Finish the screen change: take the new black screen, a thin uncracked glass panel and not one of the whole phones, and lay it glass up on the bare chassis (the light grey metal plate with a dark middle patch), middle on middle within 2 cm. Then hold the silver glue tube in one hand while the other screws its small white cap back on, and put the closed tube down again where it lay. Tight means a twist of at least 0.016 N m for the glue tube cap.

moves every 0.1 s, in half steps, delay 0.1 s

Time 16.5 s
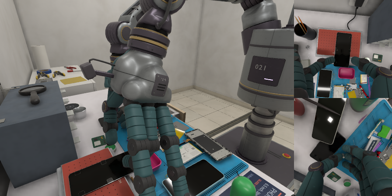C523 R476590397500600500595500468003t500485731i537508732m500516735r463508732e550450465 L483568320470594483446498584058t500544718i537338708m500457721r463336707e606444372

L493498485503512503500
Rt500506498m500490496
hold
R504496501
hold
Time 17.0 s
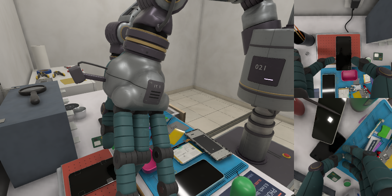C523 R476590397500600500595500468003t500484731i537508732m500516735r463508732e550450465 L481568317469594486450496587059t500545719i537338708m500457721r463336707e607449370

L504496501
hold
L506504503
R503496500 L504518504
L503530506
R503496500 L503532503499502501500
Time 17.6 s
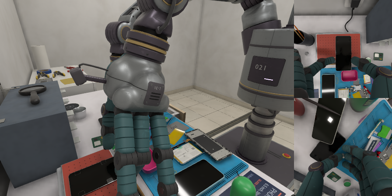C523 R476590397500600500595500468003t500484731i537508732m500516735r463508732e550450465 L481571318469594486450496587059t500545719i537338708m500457721r463336707e607453371

L504526504
L506518503
L506510503
hold
hold
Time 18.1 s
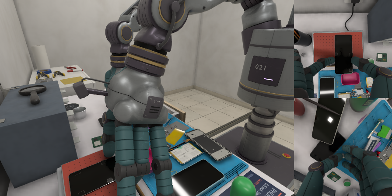C523 R476590397500600500595500468003t500484731i537508732m500516735r463508732e550450465 L481575318468594486451496587058t500545719i537338708m500458720r463336707e607456371

Lt500498496m500503494
Lt500495490m500505490
Lt500495490m500505491
Lt500497497i500498498m500501501
Lt500493503i500501501m500512500r500504504
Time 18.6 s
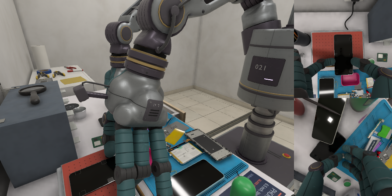C523 R476590397500600500595500468003t500484731i537508732m500516735r463508732e550450465 L481577318468594486451496587055t500543711i537338708m500459712r463336707e606457371

Lt500487501i500506505m500523494r500509507
Lt500481497i500510508m500530488r500510508
Li500511509r500510508
Lt500479490i500510508m500530485r500510507
Li500510507r500510507
